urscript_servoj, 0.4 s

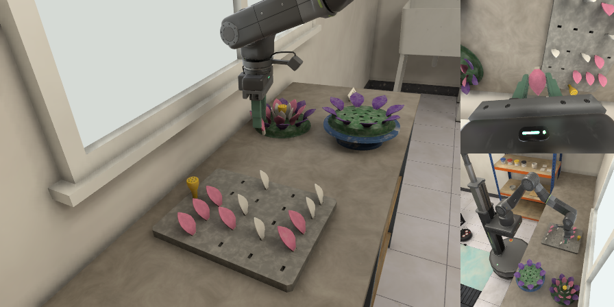R joints 8 48 62 0 69 -19, 657 -145 181, 2 0 -100, -20 98 0, 35. Torso joints 469. Base. Camera 302 567 547, 46 -73 -50, -87 -49 -8
servoj([0.1341, 0.8312, 1.0876, 0.0065, 1.2046, -0.3337])
rq_move(174)
set_torso([0.469])
set_base([0.000, 0.000, 0.0000])

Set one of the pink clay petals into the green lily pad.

servoj([0.3304, 0.7531, 1.2105, 0.0496, 1.1584, -1.1494])
rq_move(188)
set_base([0.000, 0.000, 0.0004])
